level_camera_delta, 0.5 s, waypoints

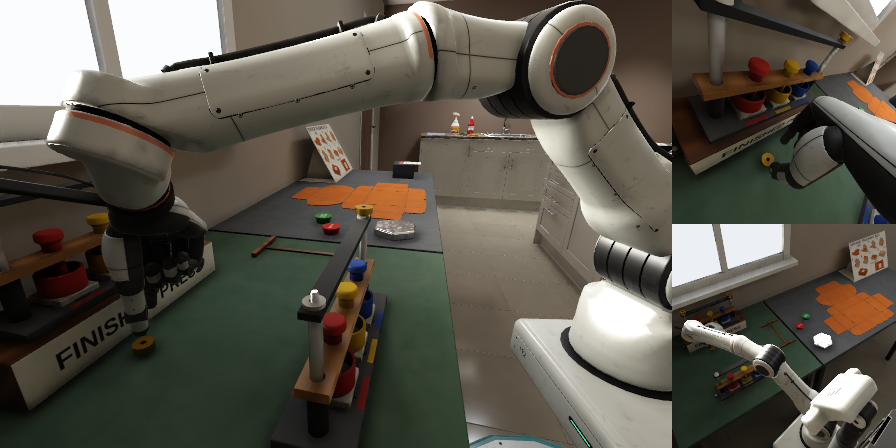R -275 269 407, -12 99 -4, -29 0 96, 23, tips 21 35 177, 22 98 178, 9 62 105, -14 57 94, -30 55 85. Base. Camera 337, 0 33 95, 100 0 0

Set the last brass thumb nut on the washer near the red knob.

R492521497500504501499t500500500i500500500m500500500r500500500l500500500
